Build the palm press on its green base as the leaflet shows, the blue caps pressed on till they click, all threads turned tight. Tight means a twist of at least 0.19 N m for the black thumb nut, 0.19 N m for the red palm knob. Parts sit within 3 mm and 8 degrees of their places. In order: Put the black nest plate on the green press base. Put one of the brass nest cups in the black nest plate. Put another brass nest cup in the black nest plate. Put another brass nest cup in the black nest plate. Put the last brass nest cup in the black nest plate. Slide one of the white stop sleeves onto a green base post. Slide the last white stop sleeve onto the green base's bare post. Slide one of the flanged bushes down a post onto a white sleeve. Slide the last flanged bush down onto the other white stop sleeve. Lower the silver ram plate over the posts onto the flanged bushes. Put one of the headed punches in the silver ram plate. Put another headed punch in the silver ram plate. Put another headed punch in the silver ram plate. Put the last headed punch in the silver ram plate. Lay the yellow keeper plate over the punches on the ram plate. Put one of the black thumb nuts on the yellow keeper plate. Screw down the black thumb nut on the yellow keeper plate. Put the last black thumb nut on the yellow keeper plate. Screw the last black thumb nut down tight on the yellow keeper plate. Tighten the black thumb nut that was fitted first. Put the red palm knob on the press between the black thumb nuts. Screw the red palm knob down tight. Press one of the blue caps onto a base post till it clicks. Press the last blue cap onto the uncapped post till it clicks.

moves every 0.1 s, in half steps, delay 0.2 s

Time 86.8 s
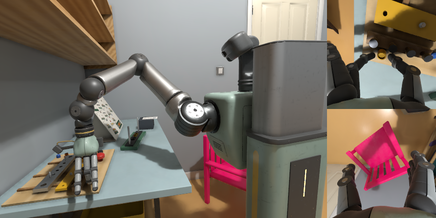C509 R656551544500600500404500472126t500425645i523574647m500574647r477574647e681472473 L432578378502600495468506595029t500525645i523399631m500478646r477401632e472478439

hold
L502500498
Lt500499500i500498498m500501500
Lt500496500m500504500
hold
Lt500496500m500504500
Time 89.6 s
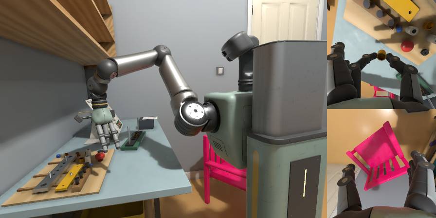C509 R656551544500600500404500472126t500425645i523574647m500574647r477574647e681472473 L439554413503600495435506575018t500519645i523412640m500483647r477413640e505467449

L517468599502468498500
L519474596502468500500
L517480601502466500500
L517484601502466500500
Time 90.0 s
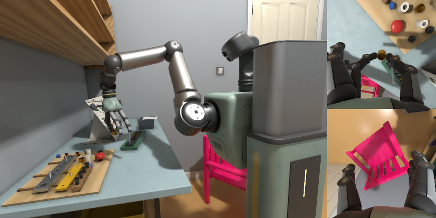C509 R656551544500600500404500472126t500425645i523574647m500574647r477574647e681472473 L443548435505600496419506558018t500519645i523414641m500483647r477413640e516463447

L517492599502468500500
L517500599502468500500
L517512601502466500500e497498497
L517522597502468500500
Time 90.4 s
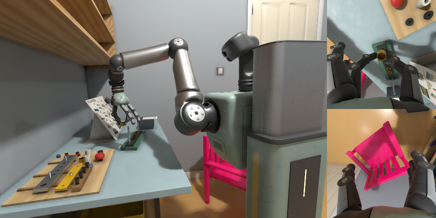C509 R656551544500600500404500472126t500425645i523574647m500574647r477574647e681472473 L446546455505600497408506539018t500519645i523414641m500483647r477413640e519462446

L515538589502470500500
L513554579502474500500
L510562557502480500500
L506562538502486500500
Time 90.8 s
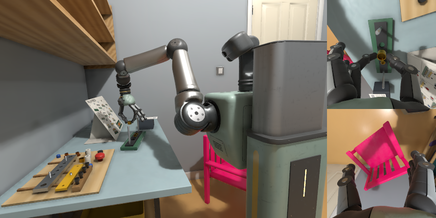C509 R656551544500600500404500472126t500425645i523574647m500574647r477574647e681472473 L450552475506600498402506517018t500519645i523414641m500483647r477413640e517465449

L505556523502492502500
L503548512502496502500
L501536504
L500524500500498500500
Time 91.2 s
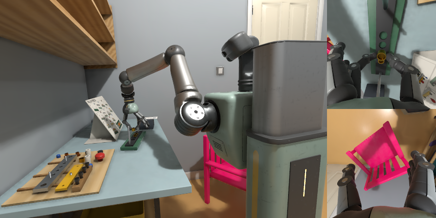C509 R656552544500600500404500472126t500425645i523574647m500574647r477574647e681472473 L452566484506600499400506507018t500519645i523414641m500483647r477413640e516470456

L500512500
hold
hold
hold
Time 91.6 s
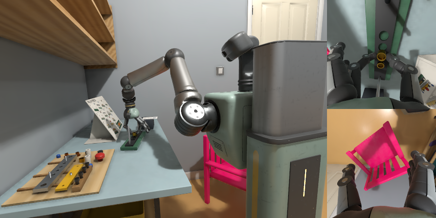C509 R656551544500600500404500472126t500425645i523574647m500574647r477574647e681472473 L452570484506600499400506506018t500519645i523414641m500483647r477413640e515471457

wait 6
L499500496
L500502492
L499504488
L499504488498500500500
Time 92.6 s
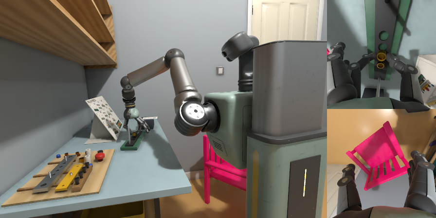C509 R656552544500600500404500472126t500425645i523574647m500574647r477574647e681472473 L452570484506600499400506507018t500519645i523414641m500483647r477413640e515471457

L499506488
L498506490
L498506492
L499504496
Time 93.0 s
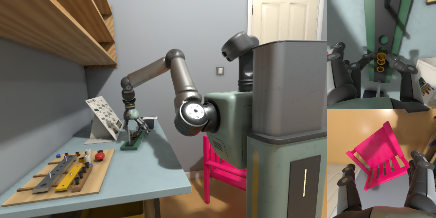C509 R656552544500600500404500472126t500425645i523574647m500574647r477574647e681472473 L452572482506600498400506506018t500519645i523414641m500483647r477413640e516472458

L500504498
L500506498
L500506498
L500504498
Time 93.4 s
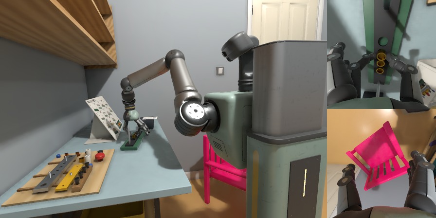C509 R656552544500600500404500472126t500425645i523574647m500574647r477574647e681472473 L452573482506600498400506507018t500519645i523414641m500483647r477413640e516473459

L500504498
hold
L500498498
hold
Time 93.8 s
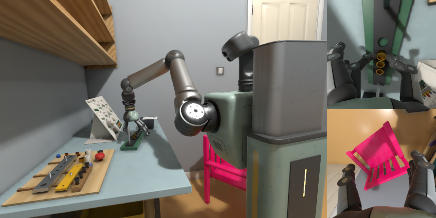C509 R656551544500600500404500472126t500425645i523574647m500574647r477574647e681472473 L452574482506600499400506506018t500519645i523414641m500483647r477413640e515473459

hold
hold
hold
hold
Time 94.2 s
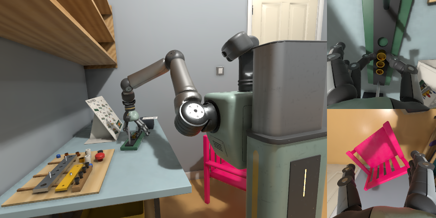C509 R656552544500600500404500472126t500425645i523574647m500574647r477574647e681472473 L452574482506600498400506506018t500519645i523414641m500483647r477413640e515473459

L500502498
L500504498502500500500
hold
hold
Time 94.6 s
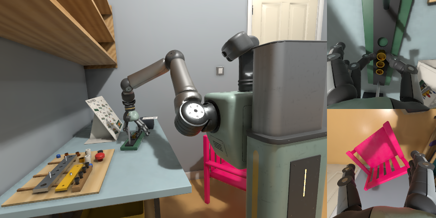C509 R656551544500600500404500472126t500425645i523574647m500574647r477574647e681472473 L452574482506600499400506506018t500519645i523414641m500483647r477413640e515473459

L500500498
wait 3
L500502498500502500500t500497499i500499500m500506498
L502504498t500499499m500502499
L502504498500502500500t500501500i500501500m500499500
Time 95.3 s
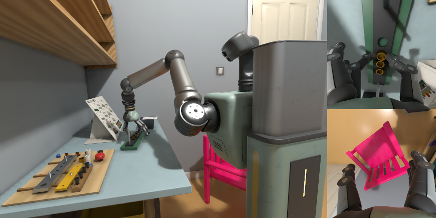C509 R656552544500600500404500472126t500425645i523574647m500574647r477574647e681472473 L452574482506600499400506507018t500519645i523414641m500483647r477413640e515473459

Li500501500
Lt500501500
Lt500502501m500499500
Lt500504501m500498500
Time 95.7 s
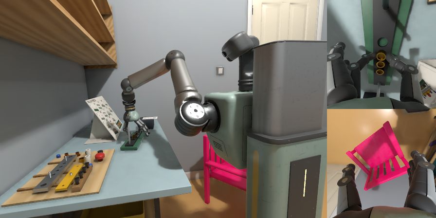C509 R656552544500600500404500472126t500425645i523574647m500574647r477574647e681472473 L452574482505600499400505508021t500519644i523415641m500481647r477413640e516473459

Lt500507501i500496498m500495500r500496498
Lt500508501i500490494m500496500r500491494
Lt500509501i500487492m500498500r500489492
L497492497t500508501i500488492r500490492
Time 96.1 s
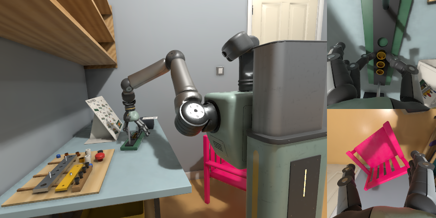C509 R656552544500600500404500472126t500425645i523574647m500574647r477574647e681472473 L452574482505600499400505508025t500520644i523413640m500478647r477411639e516473459

L494472493t500502500i500492494r500492494
L488452484500506500500t500499500r500495496
L482440475500512500500i500498498
L472434463500520500500t500498500
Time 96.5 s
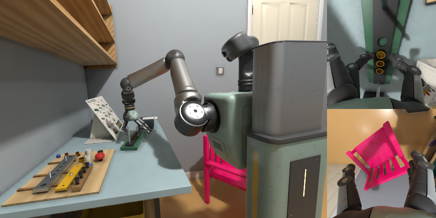C509 R656552544500600500404500472126t500425645i523574647m500574647r477574647e681472473 L451569480506600499401506510033t500527645i523399631m500477647r477398630e516471457

L461434449500528498500r500497497
L452446439500532498500t500499500i500497498r500497498
L447462434502534500500
L447478434500536500500i500498498r500497497
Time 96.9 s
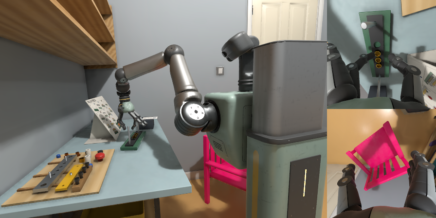C509 R656552544500600500404500472126t500425645i523574647m500574647r477574647e681472473 L444556472506600498403506525031t500525645i523400631m500477647r477400632e511467451

L449488435500536500500r500498498
L449496435500536500500r500499499
L447502434500536500500
L447510432498536500500
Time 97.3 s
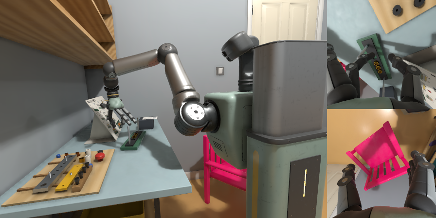C509 R656552544500600500404500472126t500425645i523574647m500574647r477574647e681472473 L432552458505600497414506551031t500525645i523397629m500477647r477397629e503467449

L449514433500536500500
L449520435500536500500
L449524433500536502500
L451530435500536502500e450524494
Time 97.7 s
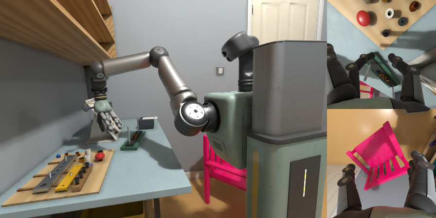C509 R656551544500600500404500472126t500425645i523574647m500574647r477574647e681472473 L421554443505600496431506573031t500525645i523397629m500477647r477397629e491472448

L452534437500534502500
L455538442500532500500
L463540451498528500500
L471538461498522502500
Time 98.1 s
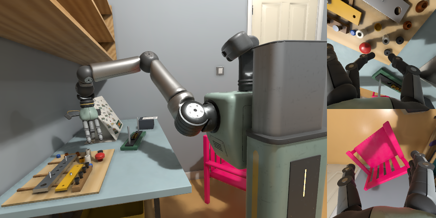C509 R656551544500600500404500472126t500425645i523574647m500574647r477574647e681472473 L409561430503600495453506588031t500525645i523397629m500477647r477397629e479478446

L480534472500514502500
L488530480500508500500
L494522491500504500500
L499512496500502502500
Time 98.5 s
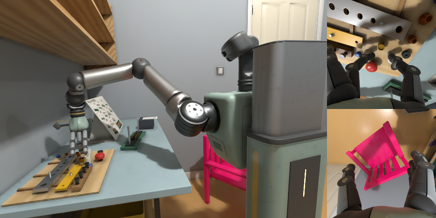C509 R656551544500600500404500472126t500425645i523574647m500574647r477574647e681472473 L403570422503600495466506594031t500525645i523397629m500477647r477397629e472483446

hold
hold
hold
hold
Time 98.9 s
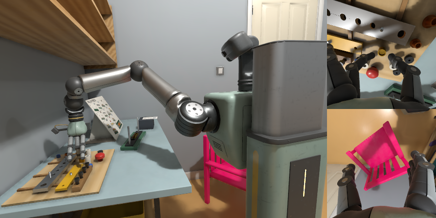C509 R656551544500600500404500472126t500425645i523574647m500574647r477574647e681472473 L403573421502600495468506595031t500525645i523397629m500477647r477397629e472485447

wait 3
L502512500
L502524500
L502526498
L502518498
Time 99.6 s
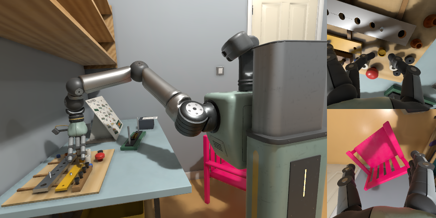C509 R656551544500600500404500472126t500425645i523574647m500574647r477574647e681472473 L403575422502600495468506594031t500525645i523397629m500477647r477397629e471486448

L502508498
hold
hold
Lt500498500m500503500
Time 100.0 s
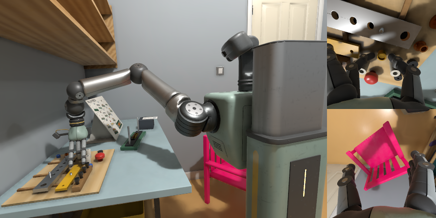C509 R656551544500600500404500472126t500425645i523574647m500574647r477574647e681472473 L403578421502600495468506594031t500525645i523397629m500477647r477397629e471487448

Lt500495500m500506500
Lt500495500m500506500
Lt500495500m500506500
Lt500495500
Lt500497499i500501501m500505498r500501501
Lt500496499i500506505m500508497r500506505
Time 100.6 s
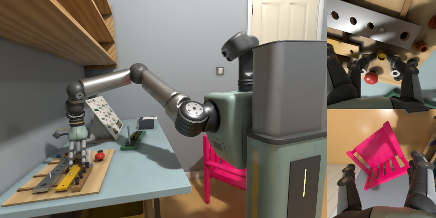C509 R656551544500600500404500472126t500425645i523574647m500574647r477574647e681472473 L403578421502600495468506594020t500520645i523397629m500483647r477397629e471487448

hold
Lt500495498i500506505m500508497r500506505
Li500506505r500506505
Li500506505r500506505
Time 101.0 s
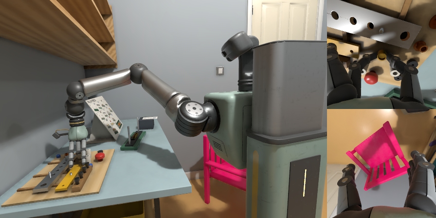C509 R656551544500600500404500472126t500425645i523574647m500574647r477574647e681472473 L403578421502600495468506594018t500520645i523403634m500484647r477403634e471487448

L502496500r500506504
L502482500i500502501r500502501
L502468500i500499499
L508454507500496500500r500502501
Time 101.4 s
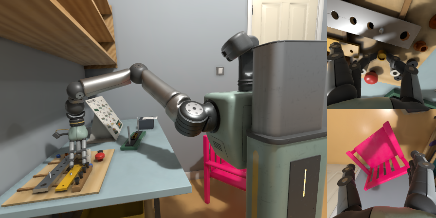C509 R656551544500600500404500472126t500425645i523574647m500574647r477574647e681472473 L403577422502600495468506594018t500520645i523408638m500484647r477409639e471487448

L515444515500490500500r500504502
L531440530500480500500
L545442548500470498500
L551446559500466498500
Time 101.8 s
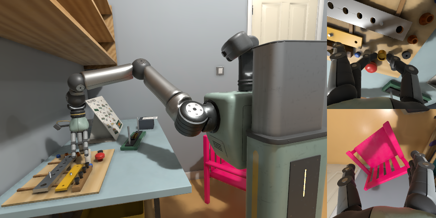C509 R656551544500600500404500472126t500425645i523574647m500574647r477574647e681472473 L406566425502600495460506591018t500520645i523410639m500484647r477412640e477480447

L554450560500464500500e561458499
L554456562502462500500
L554462560502462500500
L554470560500462500500
